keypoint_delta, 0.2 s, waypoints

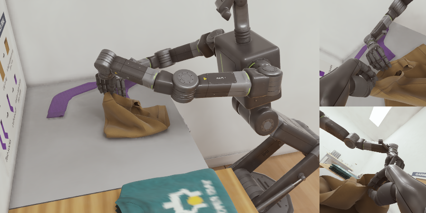R -208 843 1541, 18 53 -83, 11 -85 -51, 0, tips 15 43 122, 22 58 126, 4 58 125, -13 56 122, -27 58 109. L -239 768 1458, -1 100 3, 23 3 -97, 0, tips 15 -53 119, 23 -57 125, 3 -55 125, -13 -52 121, -27 -53 109. Base. Camera 1746, -3 50 87, 100 5 0

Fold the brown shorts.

R500502501499512507502488492t500486503i499502500m500504501r500505500l500506500 L500500500t506472481i496525488m501510495r500500500 B500500500
